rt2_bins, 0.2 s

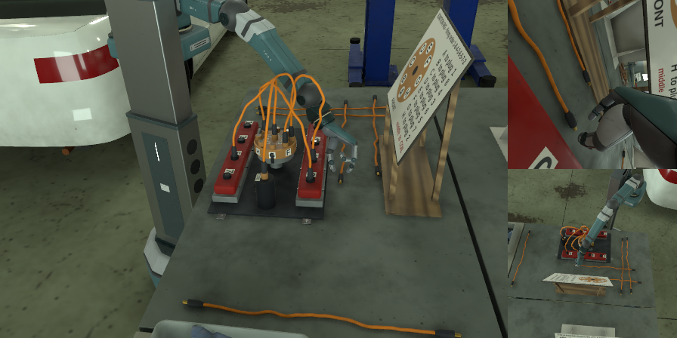R -127 -755 900, -49 -15 -86, 40 -92 -6, 17, tips 15 24 124, 15 68 125, 6 44 75. Base. Camera -1194 -1202 1660, 68 49 -55, 54 -84 -7

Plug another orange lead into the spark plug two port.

0 127 129 127 128 128 128 209 128 128 128 128 128 128 128 128 128 128 128 128
